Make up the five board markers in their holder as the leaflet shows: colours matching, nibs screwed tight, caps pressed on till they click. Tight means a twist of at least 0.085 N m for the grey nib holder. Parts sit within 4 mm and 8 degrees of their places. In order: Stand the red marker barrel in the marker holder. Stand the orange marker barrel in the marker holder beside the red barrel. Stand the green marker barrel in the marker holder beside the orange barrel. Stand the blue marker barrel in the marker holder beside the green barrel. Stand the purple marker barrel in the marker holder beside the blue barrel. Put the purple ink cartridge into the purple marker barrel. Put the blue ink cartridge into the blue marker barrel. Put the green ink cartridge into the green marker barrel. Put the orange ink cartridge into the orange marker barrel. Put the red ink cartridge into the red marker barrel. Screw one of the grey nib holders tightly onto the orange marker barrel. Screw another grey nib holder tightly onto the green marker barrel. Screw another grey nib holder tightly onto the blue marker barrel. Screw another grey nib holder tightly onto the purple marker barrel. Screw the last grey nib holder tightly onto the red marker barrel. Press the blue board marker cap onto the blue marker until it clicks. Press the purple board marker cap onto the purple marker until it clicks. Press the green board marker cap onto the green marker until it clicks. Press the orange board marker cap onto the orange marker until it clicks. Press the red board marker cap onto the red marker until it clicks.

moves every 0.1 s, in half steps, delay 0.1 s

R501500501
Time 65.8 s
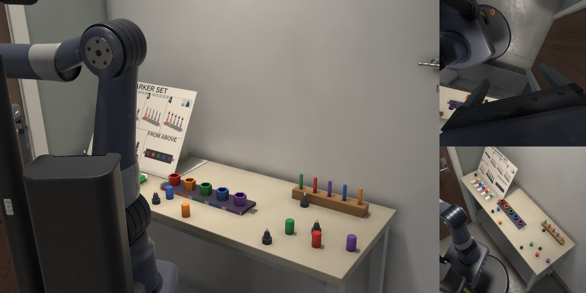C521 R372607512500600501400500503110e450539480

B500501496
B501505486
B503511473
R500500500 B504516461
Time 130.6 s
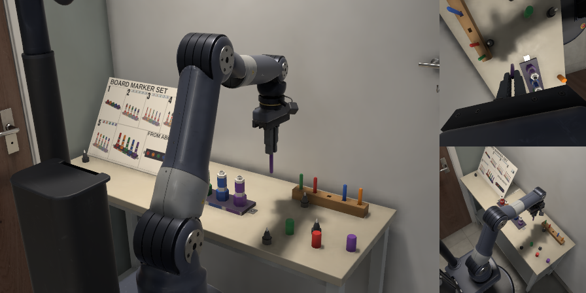C521 R529630569500600500435501424009e490548497

R418476501
R442488499
R464502498
R484516499
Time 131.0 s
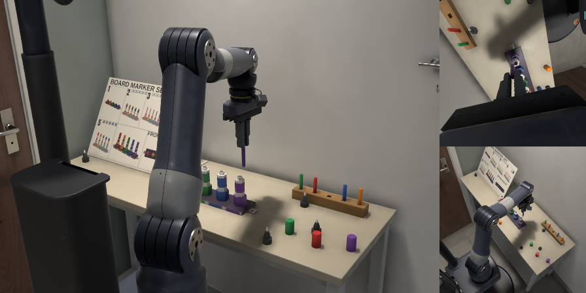C521 R512625570500600500435500424009e482545492

R496522499
R500516497
R501504499
hold
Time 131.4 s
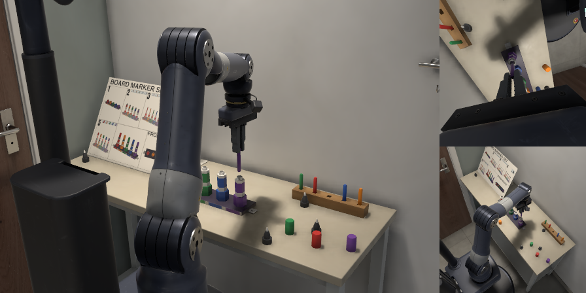C521 R510629570500600500435500424009e482545493

hold
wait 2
R501508499
R501518499
R501522499
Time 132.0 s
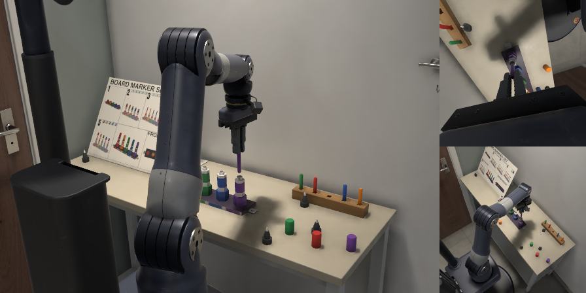C521 R510630570500600500435500424009e482545493

R501524499
R501532499
R501544499
R500552497
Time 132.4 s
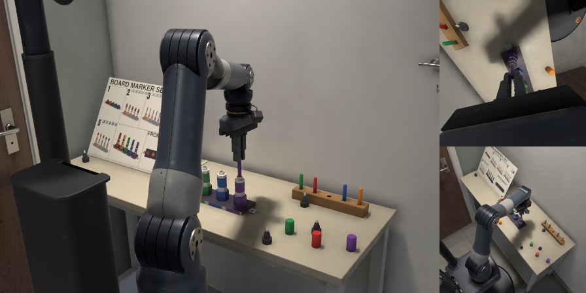C521 R510637570500600500435500424009e483546495

R501550499
R501540499
R501526499
R500510497
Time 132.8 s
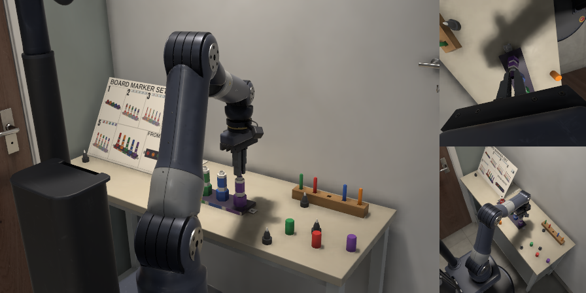C521 R510647570500600500435500424009e484548499

hold
hold
R500500497499500499515
hold
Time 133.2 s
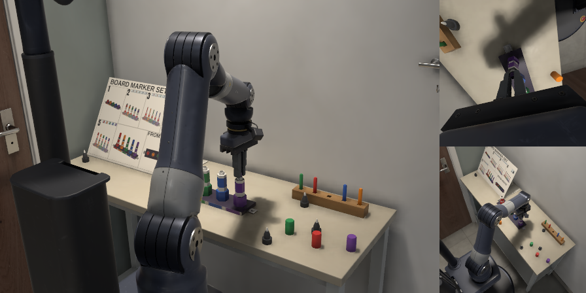C521 R510648570500600500435500424009e485548499

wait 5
R501500499
hold
hold
R501498499
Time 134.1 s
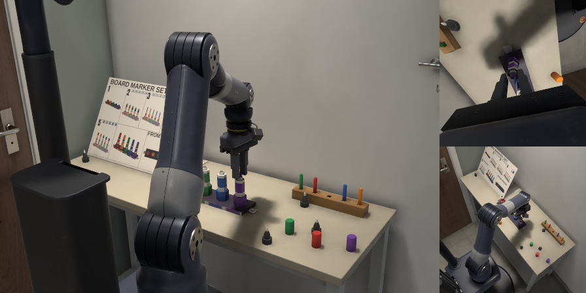C521 R510648570500600499435500424024e485548500

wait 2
R501486499
R501472499
R511472497
R527480494
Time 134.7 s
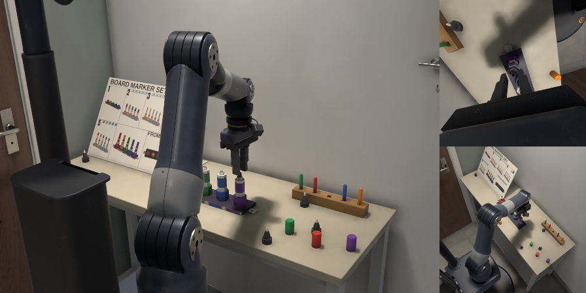C521 R511644570500600499435500424024e484548499

R553488492
R577494489
R594498488
R601500486
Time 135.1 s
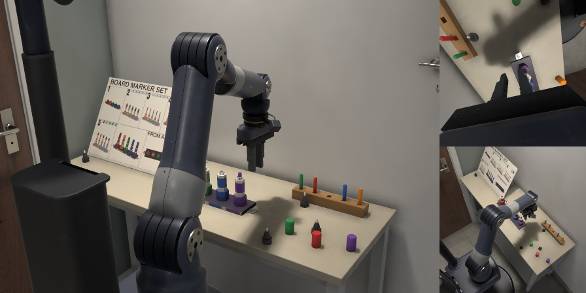C521 R524642568500600499435500424024e488548498

R604498486
R605498485
R605498485
R604498486501500499500
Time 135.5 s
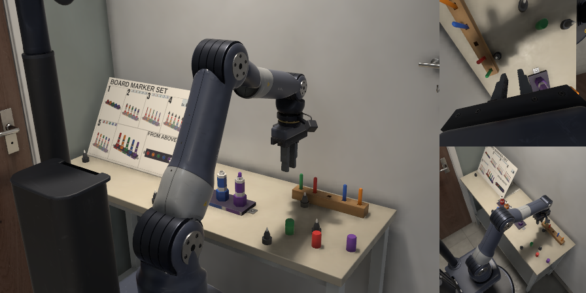C521 R547642566500600499435499424024e499553501

R603498488
R604498486
R601500486
R589500488
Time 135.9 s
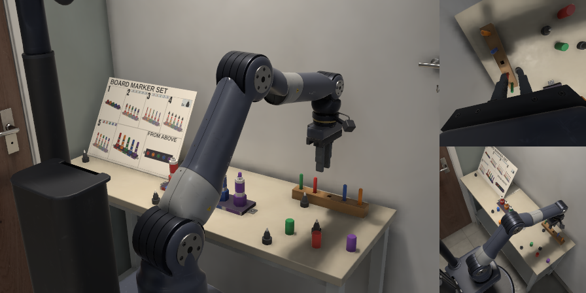C521 R570642563500600500435500424024e511560504

R563504490
R541512494
R518520498501500499500
R506524497
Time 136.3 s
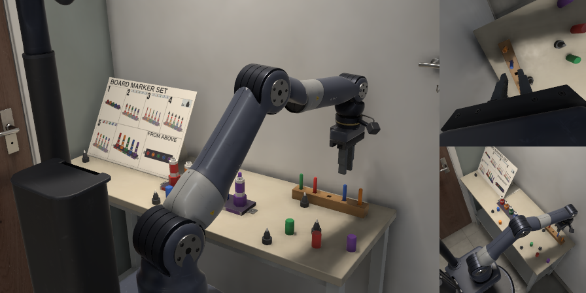C521 R583644562500600500435500424024e520567506

R500514497
hold
hold
hold
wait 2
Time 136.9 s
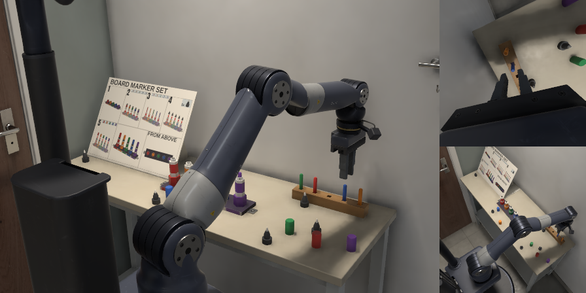C521 R583647561501600500435500424024e521568506

hold
R497498497
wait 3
R499506499
R497518500501500501500
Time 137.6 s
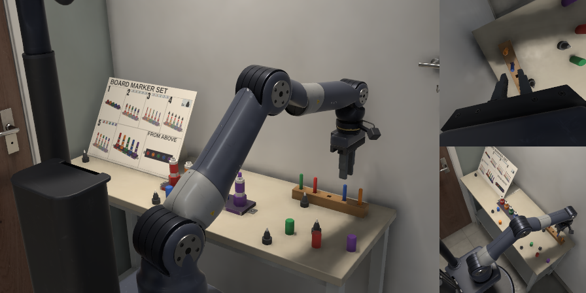C521 R583647561501600500435500424024e521568506

R499530501
R500534500
R499530499
R499522499
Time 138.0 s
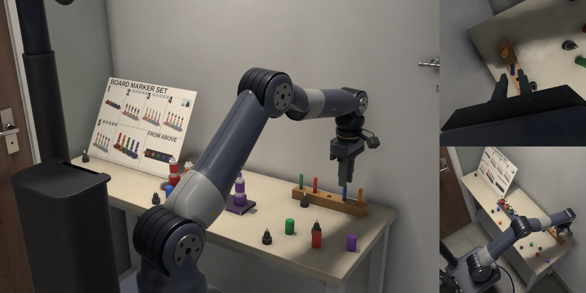C521 R583654562500600500435500424024e522570507

R499510499
hold
hold
R499498499500500500476
hold
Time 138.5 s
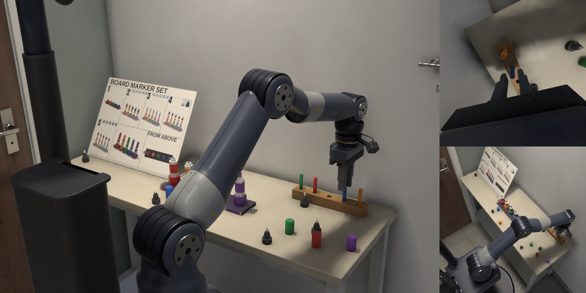C521 R583656562500600501435500424024e522571507

hold
hold
hold
hold
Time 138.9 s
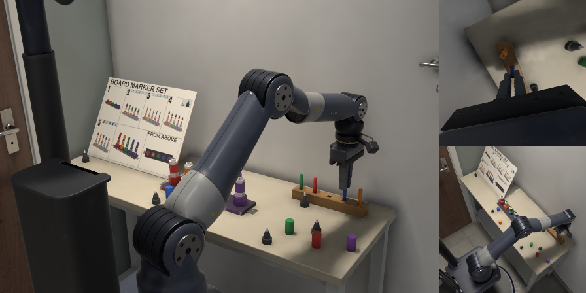C521 R583656562500600500435500424009e522571507

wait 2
R500482497
R499464499
R496446499
R487438499
R470446503
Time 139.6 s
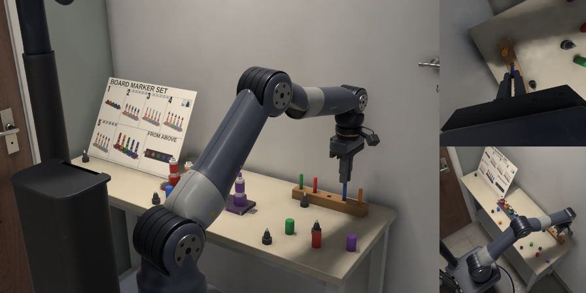C521 R582650562500600501435501424009e521569506

R452460508
R428472513
R410476516
R402478519
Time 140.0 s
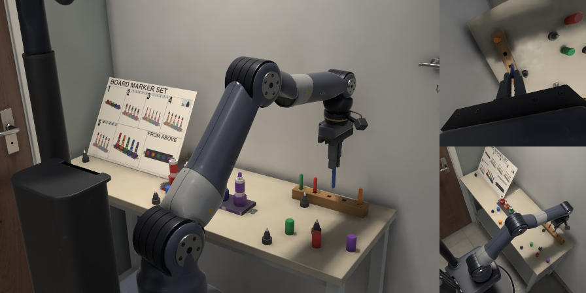C521 R575641563500600500435501424009e514562504

R399478519
R399478519
R399478519
R400478518
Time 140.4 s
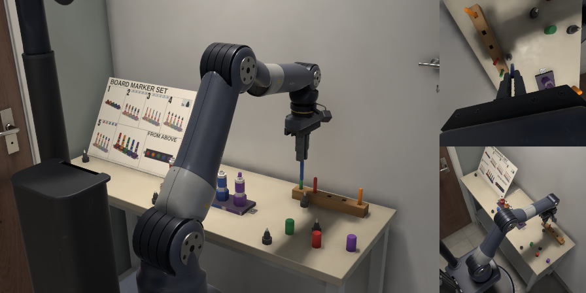C521 R551636569500600501435501424009e501554502

R399476519499500501500
R399476519
R400478518
R400478518
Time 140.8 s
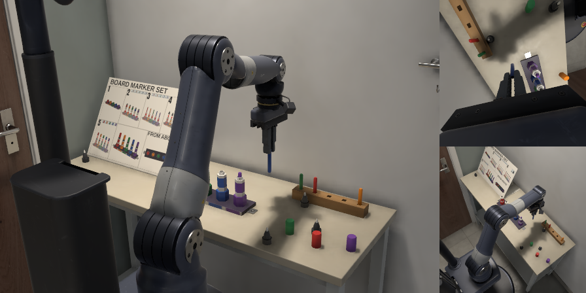C521 R528631573500600500435500424009e491550500

R403478518
R409480517
R419482515
R440492510
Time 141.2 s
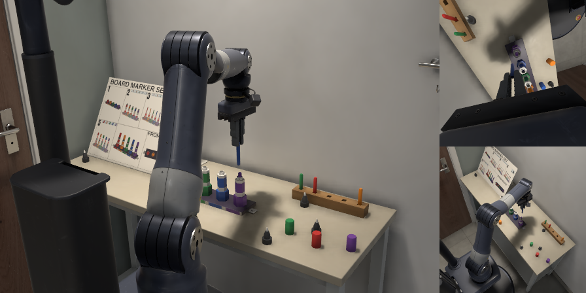C521 R507626577500600500435500424009e482547498

R463504505
R485518502
R494524500
R500516500
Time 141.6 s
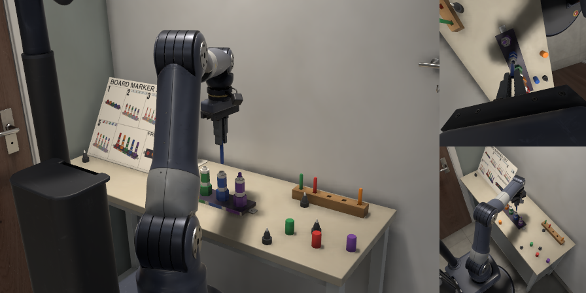C521 R498627579500600500435500424009e479547499

R501504499
hold
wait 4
R503498497
hold
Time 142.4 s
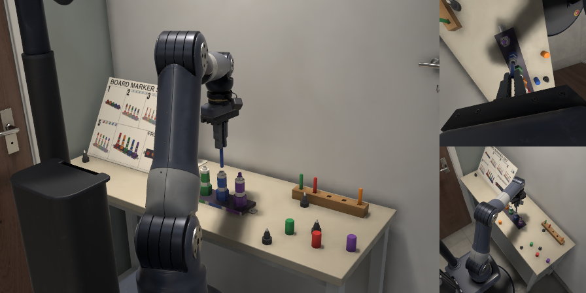C521 R497629580500600500435500424009e479547499

hold
hold
R498508496
R498516496501500499500
R498520496
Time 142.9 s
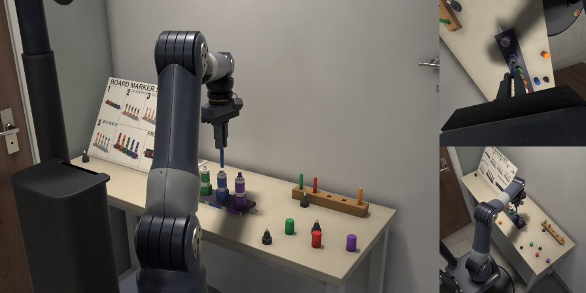C521 R498630579500600500435500424009e479547499

R500522497
R501534499
R501544499
R501550499
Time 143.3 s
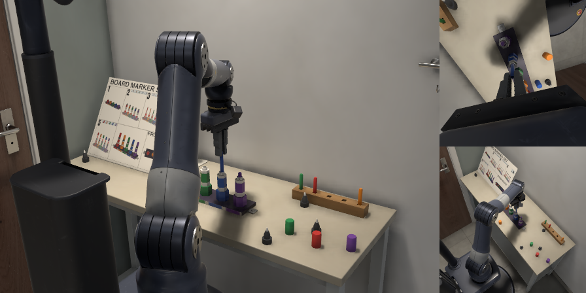C521 R497636579500600500435501424009e480548501

R501550499
R500538500
R500524500
R501512499
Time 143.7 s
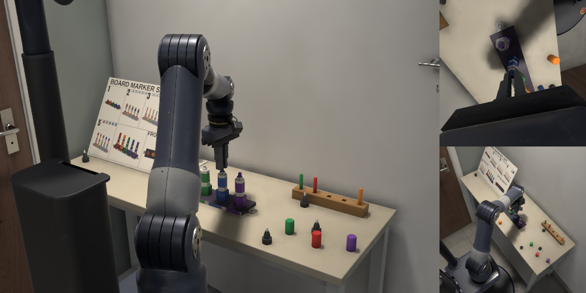C521 R497646579500600500435500424009e480550504

hold
R500502497
hold
R500502497500500500515
hold
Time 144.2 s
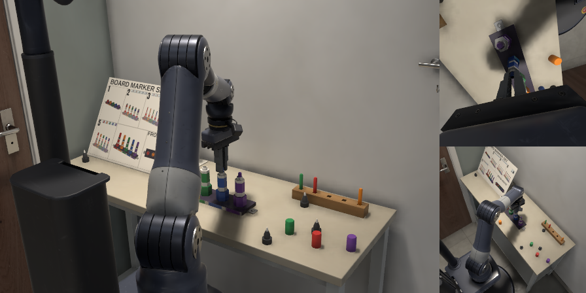C521 R497648579500600501435501424009e480550505

hold
hold
hold
hold
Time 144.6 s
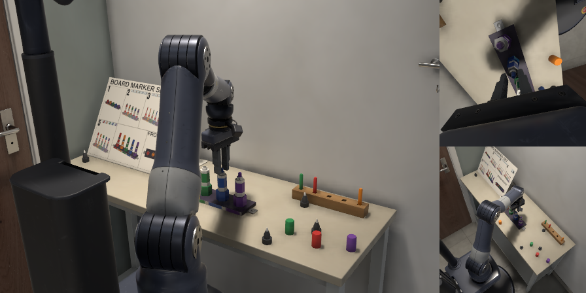C521 R497648579500600501435501424024e481550505

R501484499
R504472498
R513472498
R525480499
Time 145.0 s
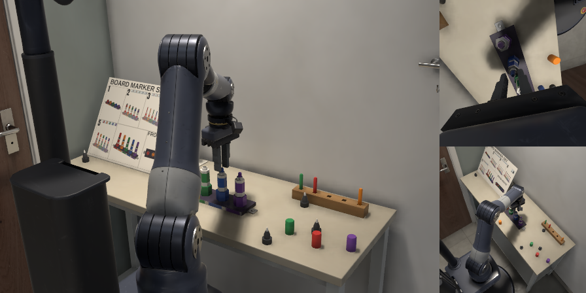C521 R498645579500600501435501424024e480550504

R548488500
R572494501
R589498503
R599498504
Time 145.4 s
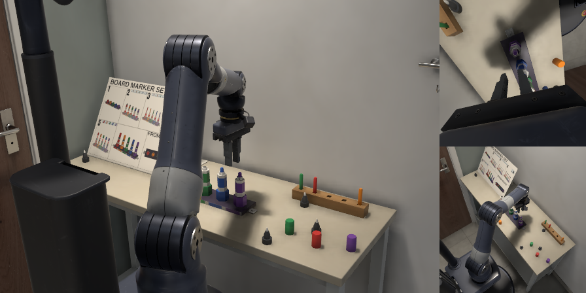C521 R508642580500600500435500424024e484551504

R602498503
R603498502
R603498502
R602498503
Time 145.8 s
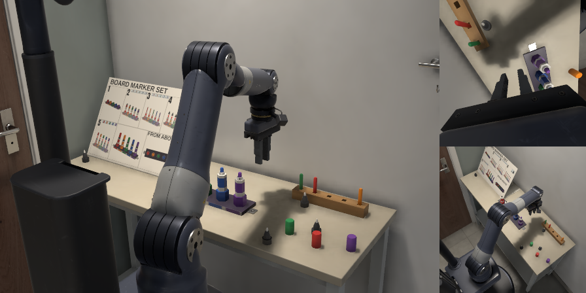C521 R530642581500600500435500424024e494555508

R595498502
R585500501
R561506501
R538512500
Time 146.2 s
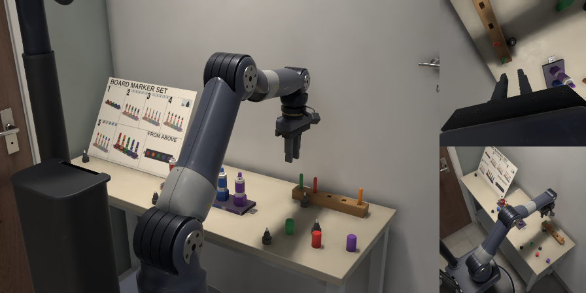C521 R551642582500600500435500424024e505563513

R517518499
R504524498
R499516499
R499504499
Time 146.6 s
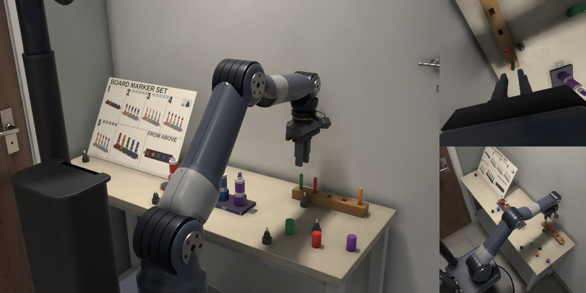C521 R556647582500600500435500424024e508566514

hold
R500498497
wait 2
R499506499
R499516499
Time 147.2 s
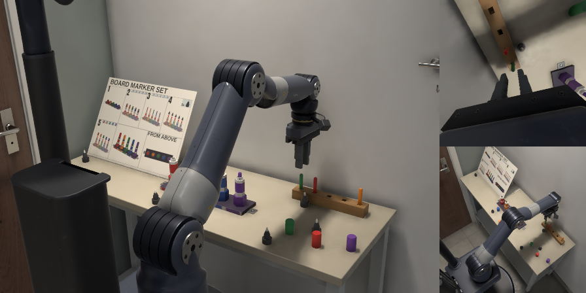C521 R556647582500600500435501424024e508566514

R499528499
R500534497499500501500
R500530497
R500522497
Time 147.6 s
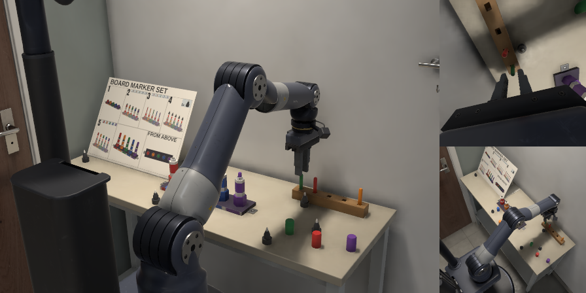C521 R556654582500600499435499424024e509568516

R499510499
hold
hold
R500498497501500499476
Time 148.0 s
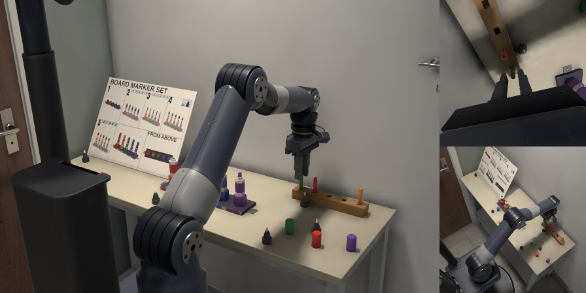C521 R556656582500600500435499424024e510569516

hold
hold
hold
hold
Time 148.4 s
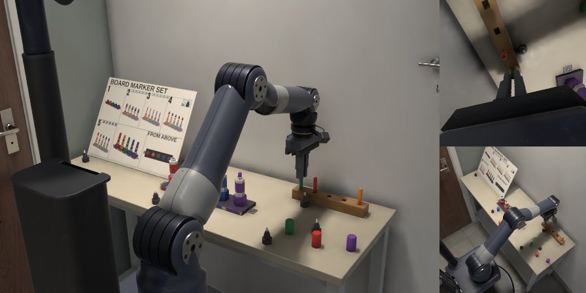C521 R556656582500600500435500424009e510568516

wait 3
R499480499
R499460499
R493436499
R484424499
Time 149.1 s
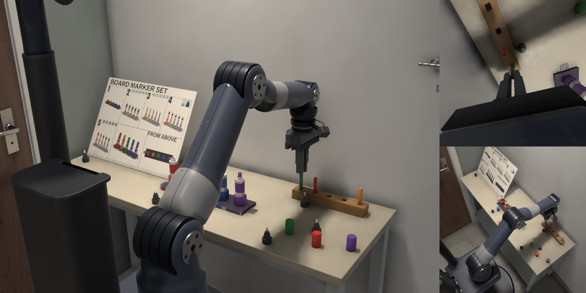C521 R556651582500600500435500424009e509567515

R465430500
R442448501
R418462504
R403472506
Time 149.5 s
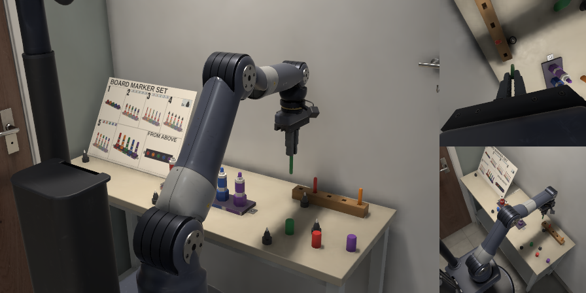C521 R546637583501600500435500424009e503561512

R394478507
R391478507
R394476507
R391476507
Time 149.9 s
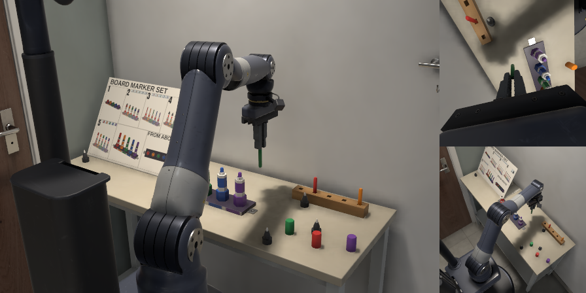C521 R523632585501600500435501424009e492555508

R391478507
R394478507
R400478506
R408482506
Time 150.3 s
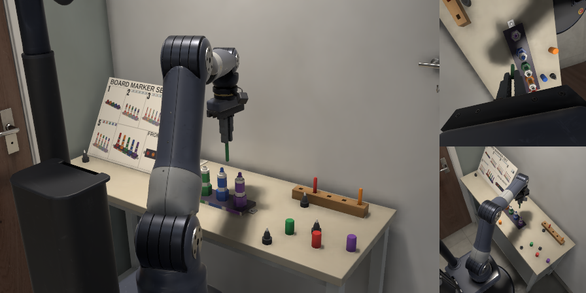C521 R499627587501600500434501424009e482551506

R431490505
R458502502
R479516500
R494524497
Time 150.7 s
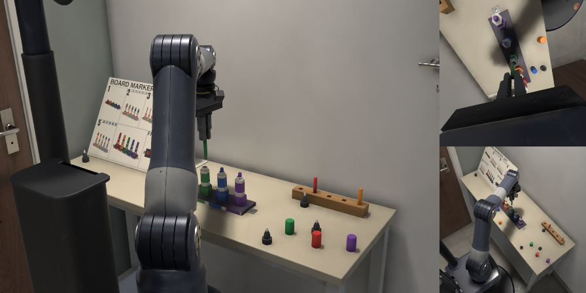C521 R486627588500600500435500424009e476550505

R501516499
R501504499
hold
hold
hold
